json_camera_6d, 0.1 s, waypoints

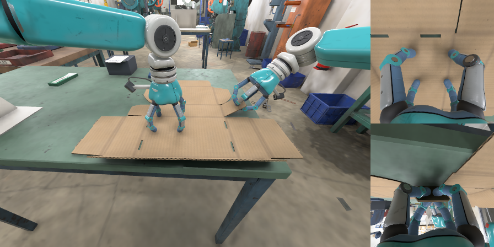R 166 -61 443, -66 62 42, -45 12 -89, 8, tips 0 -13 115, 11 0 115, 0 9 114, -7 0 113. L -50 -9 407, 0 77 64, -69 -46 56, 83, tips 0 48 124, 49 0 123, 0 -48 123, -46 0 123. Base. Head 0 40. Camera 269, 0 -77 -64
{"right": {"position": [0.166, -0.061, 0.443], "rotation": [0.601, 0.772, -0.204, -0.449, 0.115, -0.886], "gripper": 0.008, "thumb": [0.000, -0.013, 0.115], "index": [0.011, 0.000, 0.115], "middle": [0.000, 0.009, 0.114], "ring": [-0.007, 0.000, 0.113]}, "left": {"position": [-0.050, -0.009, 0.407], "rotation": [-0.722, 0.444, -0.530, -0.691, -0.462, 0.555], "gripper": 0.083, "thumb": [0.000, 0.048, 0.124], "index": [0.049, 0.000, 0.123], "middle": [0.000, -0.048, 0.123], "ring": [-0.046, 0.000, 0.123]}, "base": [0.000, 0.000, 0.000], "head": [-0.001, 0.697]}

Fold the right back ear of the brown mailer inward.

{"right": {"position": [0.148, -0.080, 0.433], "rotation": [0.595, 0.749, -0.292, -0.579, 0.147, -0.802], "gripper": 0.052, "thumb": [0.000, -0.033, 0.124], "index": [0.037, 0.000, 0.125], "middle": [0.000, 0.034, 0.125], "ring": [-0.033, 0.000, 0.125]}, "left": {"position": [-0.052, 0.000, 0.415], "rotation": [-0.723, 0.440, -0.532, -0.690, -0.470, 0.550], "gripper": 0.083, "thumb": [0.000, 0.048, 0.123], "index": [0.047, 0.000, 0.123], "middle": [0.000, -0.049, 0.123], "ring": [-0.049, 0.000, 0.124]}, "base": [0.000, 0.000, 0.000], "head": [-0.007, 0.697]}
